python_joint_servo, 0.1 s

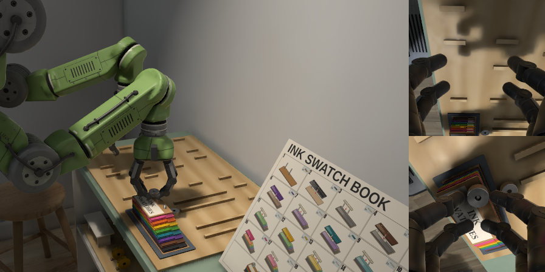R joints -12 -31 57 90 100 165 137, 377 -154 813, -3 -7 -100, 93 -37 0, 28, tips 19 -21 147, 18 23 146, -18 12 143, -18 -12 143. L joints -23 -35 80 68 119 148 -37, 396 64 843, 0 0 -100, 100 0 0, 69, tips 18 42 147, 18 -42 147, -18 -42 147, -18 42 147. Torso joints 655. Base. Camera -11 -1059 1368, 46 80 -38, 88 -48 5
right.servo_j([-0.205, -0.545, 0.998, 1.574, 1.752, 2.879, 2.383])
right.gripper.move(0.028)
right.move_thumb(0.019, -0.021, 0.147)
right.move_index(0.018, 0.023, 0.146)
right.move_middle(-0.018, 0.012, 0.143)
right.move_ring(-0.018, -0.012, 0.143)
left.servo_j([-0.402, -0.614, 1.391, 1.194, 2.083, 2.592, -0.654])
left.gripper.move(0.069)
left.move_thumb(0.018, 0.042, 0.147)
left.move_index(0.018, -0.042, 0.147)
left.move_middle(-0.018, -0.042, 0.147)
left.move_ring(-0.018, 0.042, 0.147)
torso.move(0.655)
base.move(0.000, 0.000, 0.000)

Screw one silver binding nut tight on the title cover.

right.servo_j([-0.206, -0.553, 1.002, 1.564, 1.814, 2.811, 2.369])
right.move_index(0.018, 0.022, 0.147)
right.move_middle(-0.018, 0.020, 0.146)
right.move_ring(-0.018, -0.020, 0.146)
left.servo_j([-0.402, -0.601, 1.360, 1.212, 2.084, 2.591, -0.654])
left.move_thumb(0.018, 0.043, 0.147)
left.move_middle(-0.018, -0.043, 0.147)
torso.move(0.659)
